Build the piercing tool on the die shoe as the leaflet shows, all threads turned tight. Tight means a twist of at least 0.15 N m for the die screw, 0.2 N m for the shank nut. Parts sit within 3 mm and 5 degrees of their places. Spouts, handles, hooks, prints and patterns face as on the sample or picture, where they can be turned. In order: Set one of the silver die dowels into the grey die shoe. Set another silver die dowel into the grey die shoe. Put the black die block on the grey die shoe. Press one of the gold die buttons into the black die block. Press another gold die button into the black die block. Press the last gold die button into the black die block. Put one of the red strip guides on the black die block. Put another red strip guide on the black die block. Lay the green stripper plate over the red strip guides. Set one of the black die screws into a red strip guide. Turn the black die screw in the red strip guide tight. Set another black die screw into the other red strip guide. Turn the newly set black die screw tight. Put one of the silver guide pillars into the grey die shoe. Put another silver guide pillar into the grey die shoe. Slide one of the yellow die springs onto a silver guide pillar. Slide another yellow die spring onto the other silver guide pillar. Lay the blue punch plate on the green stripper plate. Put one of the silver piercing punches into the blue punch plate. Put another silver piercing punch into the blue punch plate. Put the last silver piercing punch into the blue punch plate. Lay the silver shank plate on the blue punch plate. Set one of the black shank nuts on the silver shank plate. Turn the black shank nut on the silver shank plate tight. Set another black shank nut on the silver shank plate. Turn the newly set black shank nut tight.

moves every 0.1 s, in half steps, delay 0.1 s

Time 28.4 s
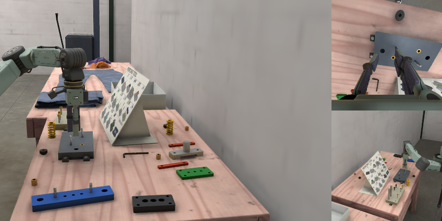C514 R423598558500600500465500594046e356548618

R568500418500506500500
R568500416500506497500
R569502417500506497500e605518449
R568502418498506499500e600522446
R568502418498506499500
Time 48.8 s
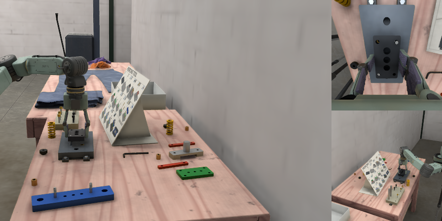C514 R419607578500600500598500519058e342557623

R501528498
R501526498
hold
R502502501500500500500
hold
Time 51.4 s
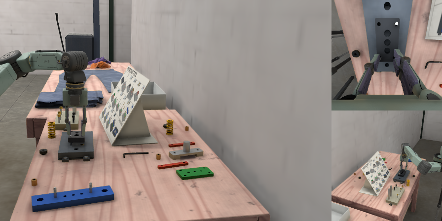C514 R420601569499600500598500519036e348553621

R500508500
R500514500
R500518500
R500518500
R499518502e496504502
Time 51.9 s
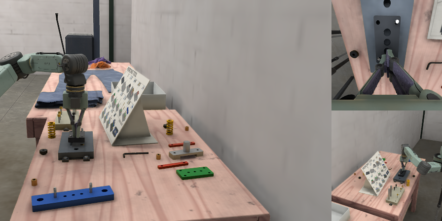C514 R421604569500600500598500520000e349554622

R499522502e496504502
R499530502e498508503
R499536502e499512504
R498532503
R498532503
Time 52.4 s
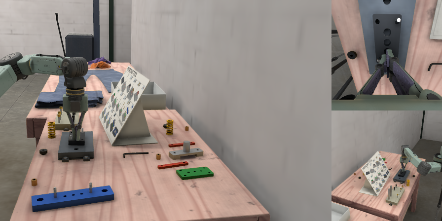C514 R421606568500600499598500520000e348555622

R499530504
R502502501500500500500
hold
hold
hold
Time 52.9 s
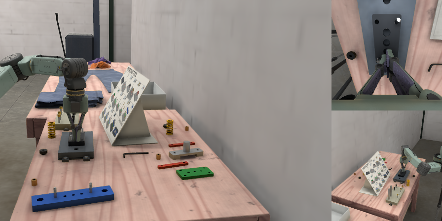C514 R421607569500600500598500520000e348555622

hold
R500492500
R500480500499500502528
R500462497e500478493
R497452493
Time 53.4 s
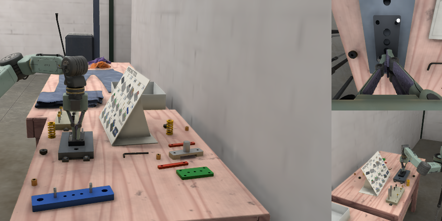C514 R421604568500600499598501520000e348555622

R495458479502502501500
R492470460
R486482434500504500500
R481488413500506500500
R479490399500508500500e565492485
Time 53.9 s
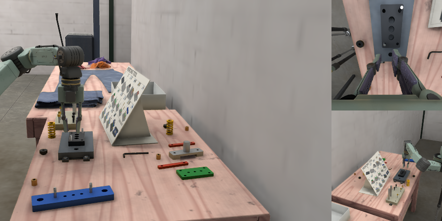C514 R418596558500600500598500518028e352548619

R478494393500508500500e574492479
R478500393500508500500e585498474
R475506391499508502500e595502467
R476516392497508500500e601514461
R476524392497510500500e606514451
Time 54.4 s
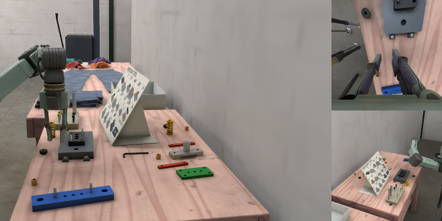C514 R413595533500600501599500511028e372546612

R477532395500508500500e609518440
R478534396500508500500e608518432
R480536407497506500500
R485532425497506500500e569514441
R489534450e555532458
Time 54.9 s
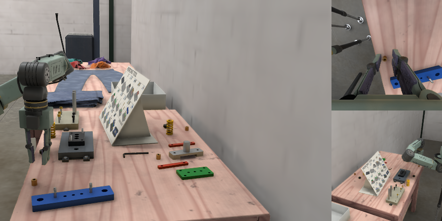C514 R407603507499600501600500504028e398549596

R493534468e539532473
R498528489e517522490
R500520497e506512499
R500512500
R500506500
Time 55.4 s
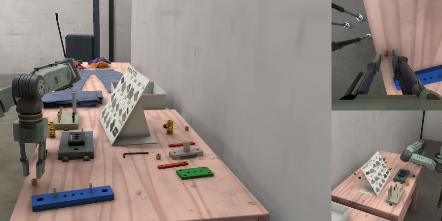C514 R405611499499600500600501503028e407554589

R500502500
hold
hold
R500510500
R500518500
R500522500
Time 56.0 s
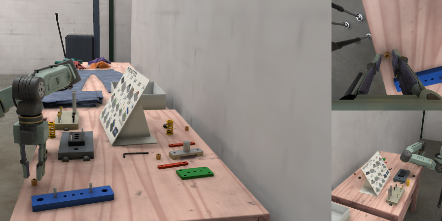C514 R405613499499600500600501503028e407555590

R500518500
R500512500
hold
hold
R500500500500500500482
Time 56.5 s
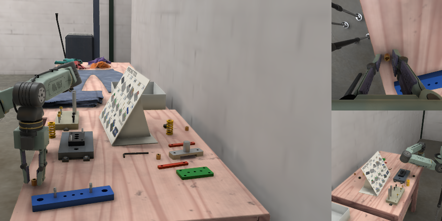C514 R405616499499600500600501503028e408557590

hold
hold
hold
hold
hold
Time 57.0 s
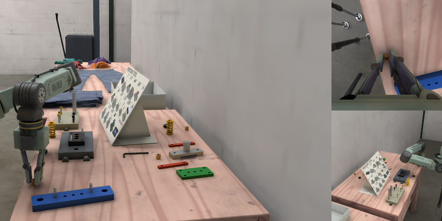C514 R405616499499600500600501503014e408557590

R500498500500500500496
R500490500500500500505
R502480501
R504472512
R506470526
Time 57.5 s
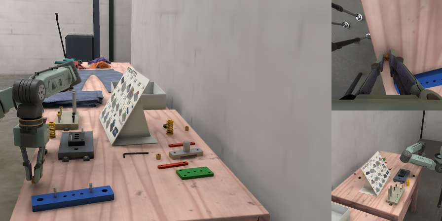C514 R405613499499600500600501503013e407556590

R508468547e463498542
R513466568e447506558
R516462585e435514567
R519460594e430522568
R520458600e412500565
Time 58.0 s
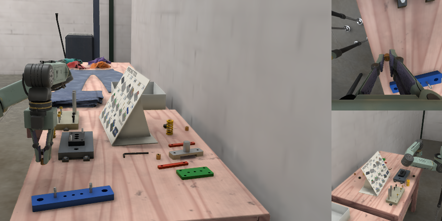C514 R409604515500600499600500503013e396558602

R520458603e397480559
R520462603e390466547
R520466603e398478540
R521476606e402482531
R521484606e417500527
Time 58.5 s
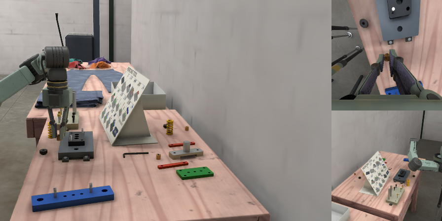C514 R414594542499600499600501502013e371555616

R521496606e422500520
R520506600e431500515
R516514588e446506511
R515520569e458504507
R512530548e464490502
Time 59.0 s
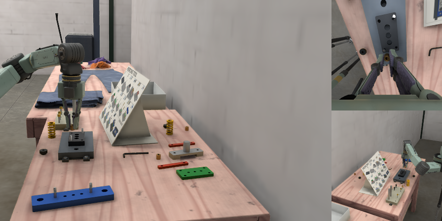C514 R418595567499600499600501503013e351555622

R506534529e476492500
R502528511e489504502
R500518503e498510503
R501510498e499502502
R501506498e502502501
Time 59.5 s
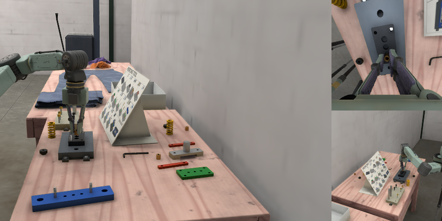C514 R420601573499600500600501502013e346555622

hold
hold
hold
R500502500
R500508500
R500512500
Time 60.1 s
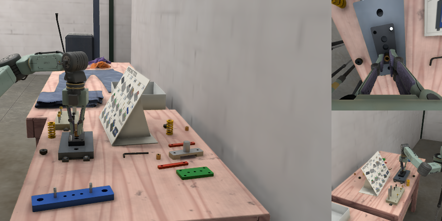C514 R420602572499600500600501503013e346556622

R500512500
R500510500
R500510500
R500510500
R500512500
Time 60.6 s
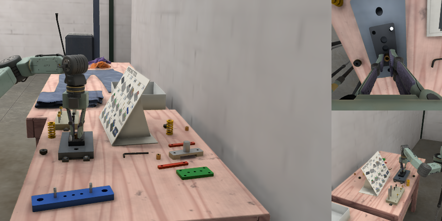C514 R420605572499600500600501503013e347557623

R500514500
hold
R500500500
hold
hold
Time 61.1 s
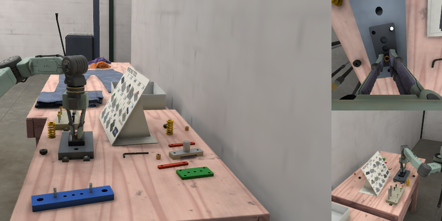C514 R420605572500600500600500503013e347558623

hold
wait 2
R500500500500500500510
R500500500500502500509
hold
R500500500500500500500
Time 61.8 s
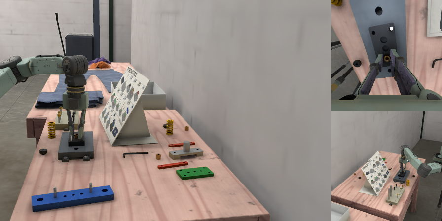C514 R420605572499600500600501502017e347558623

R500498500
R500494500
R500488500
R501486498
R501488498
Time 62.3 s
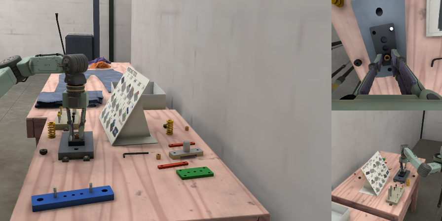C514 R420604572499600500600501502022e347558623

R501492498
hold
R500500500
R500502500500500500478
hold
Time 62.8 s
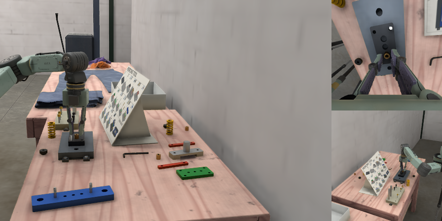C514 R420602572499600500600501502022e347557623

hold
hold
hold
hold
hold
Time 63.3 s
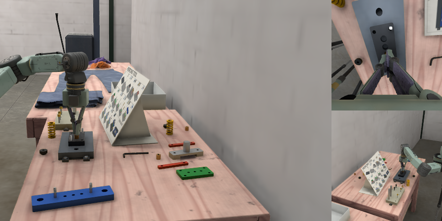C514 R420602572499600500600501502000e347557623

R500506500
R499514502
R499516502
R499518502
R500524500
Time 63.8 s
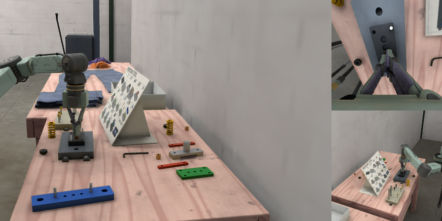C514 R420603572500600500600500502000e347558623

R500530500
R500534500e499508502
R499538502
R500540503
R502542501
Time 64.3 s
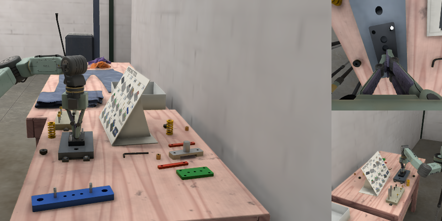C514 R420605572500600500600500502000e347558623

R502542501
R500540500
hold
hold
R499532502
R499520502499500502522
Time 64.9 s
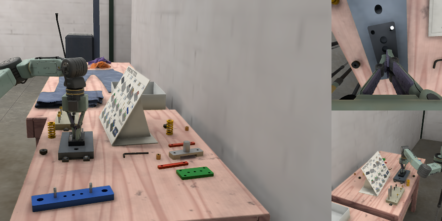C514 R420607572500600500600500502000e347559623

R499498502
R500472500e501484496
R502446501e501468491
R500428500e504462488
R500430500e504464488
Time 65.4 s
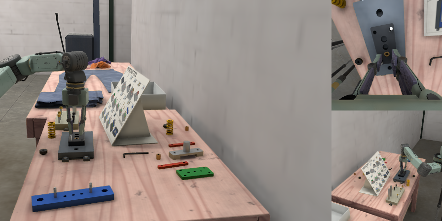C514 R420602572500600500600500502025e347557623

R500438500
R500454500
R500474500
R500490500
hold
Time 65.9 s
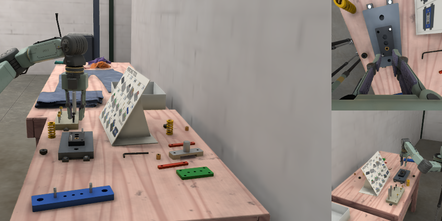C514 R420587572500600499600500502028e347550621

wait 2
B501501500
B502504501
B504508502
B507512503
B510516504
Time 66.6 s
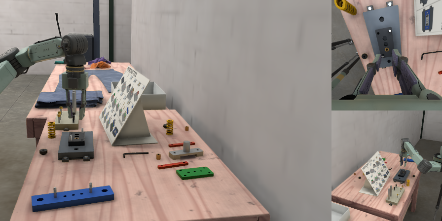C514 R420587574500600500600500503028e347550622

B512520505
B514524506
B516528507
B518531508
B520534509
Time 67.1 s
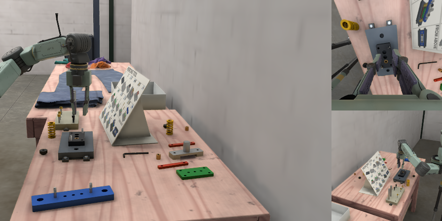C514 R420587589500600500600500504028e347550636

B521536509
B523539510
B524541510
B525543511
B525544511
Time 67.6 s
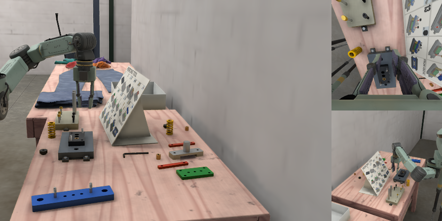C514 R420587616500600500600500508028e345550660

B527546512
B527546512
B527548512
B527548512
B527547512
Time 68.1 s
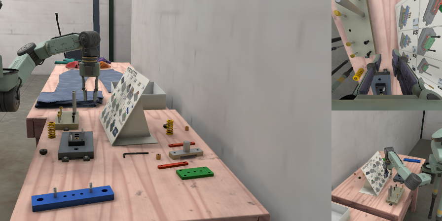C514 R419587649500600499599500512028e342550689

B527546512
B526544511
B525542510
B524541510
B522539510
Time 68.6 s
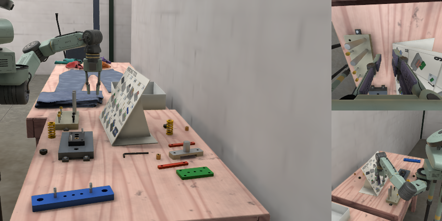C514 R416587678500600499599500516028e337550719

B520536509
B519533508
B518530508
B516526507
B513523506
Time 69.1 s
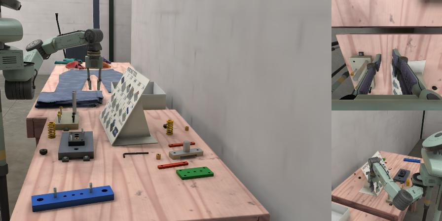C514 R413587704500600499598500519028e333550741

B511519505
B509515504
B507511503
B504506501
hold
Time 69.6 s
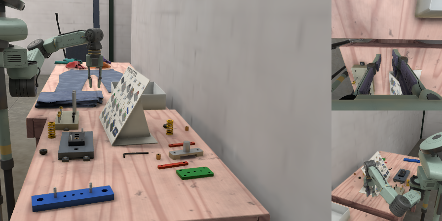C514 R411588718500600499598500521028e330550753

hold
hold
hold
R500500500500500500503
R506494499498494499503
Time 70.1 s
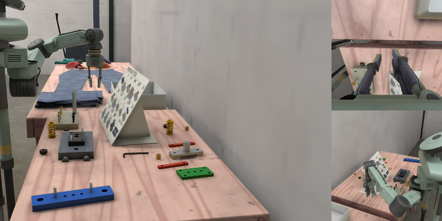C514 R411587719500600499598500521028e330550753

R513488499495488497500
R523488499491480496500
R530492499486472495500
R541496497486466495500
R550496496485466497500e521490498
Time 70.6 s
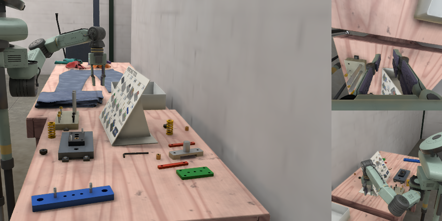C514 R415585719503600493594500534031e332550753

R555496495483466496500
R555496495483466496500
R555498492482466497500
R555500492483466500500
R556500491483464500500
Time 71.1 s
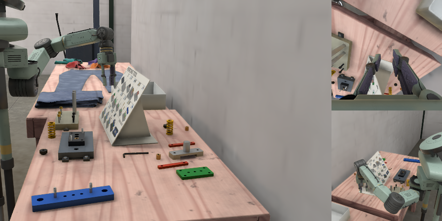C514 R430584718510597480577505563031e339549753

R556500491483464500500e535512503
R554502489482466502500e540526506
R553504488480466503500e541524505
R554506487482466504500
R552506486482466504500
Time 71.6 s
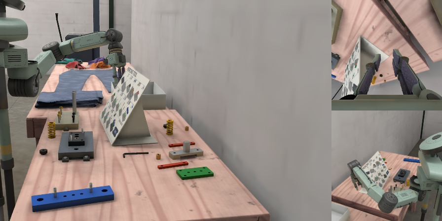C514 R444585715515593468554519582031e349553754

R550506484482468504500
R550506484481468506500
R552506483483468507500
R550508482481468509500e530498492
R551510480481468509500
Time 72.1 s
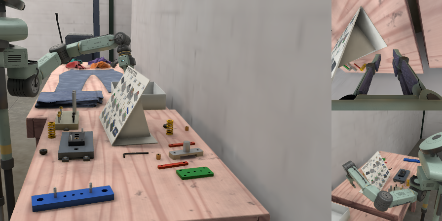C514 R458587711520589458527536589031e358555753

R548508480481468509500
R549510479480468510500
R548512478480468510500
R547512475482470512500
R547512475481468513500e533502489
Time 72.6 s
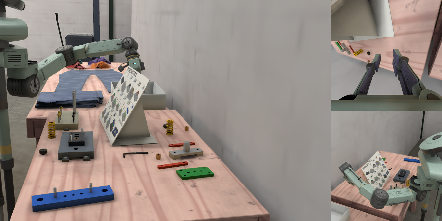C514 R470589705525583450497552585031e367556751

R546512474481470513500e533502489
R546512474481470513500e533506489
R544512473480470515500e535510488
R545514471481470516500e535508486
R545512468481472516500e533506484
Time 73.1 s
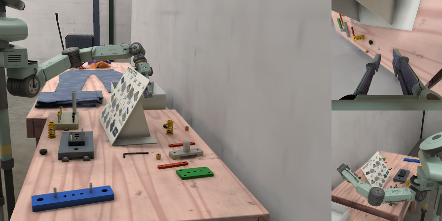C514 R482593698528577443468564570031e376558748

R543514467481472516500e533506484
R543514467480472518500
R543514467480472518500
R542514466482472519500
R540514465482472519500
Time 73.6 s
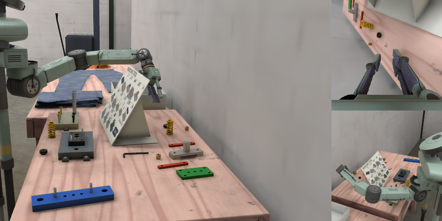C514 R494596689531571437442567547031e385560743

R541514460480474520500e538524481
R541512460480474520500e536526481
R539512459480474520500e535516478
R536512459482474522500
R536512459482474522500
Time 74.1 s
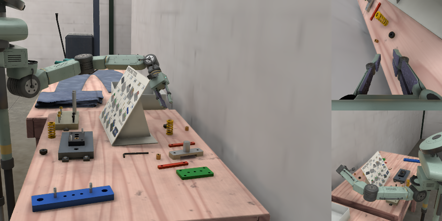C514 R504600679533567433422559520031e394565738

R539512456482474522500
R537510455482476522500e537524472
R536510452481476523500
R534510453483476524500
R535510451483476524500
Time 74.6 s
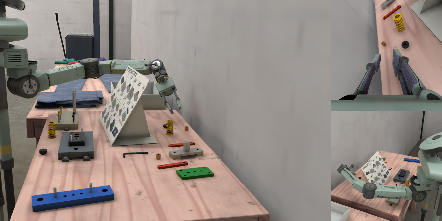C514 R513602668534562430410542493031e403569731

R533506450484476523500e530514468
R533506450483476524500e530514465
R530506450483476524500e527508465
R529506452484476526500e527504463
R525504459485478524500
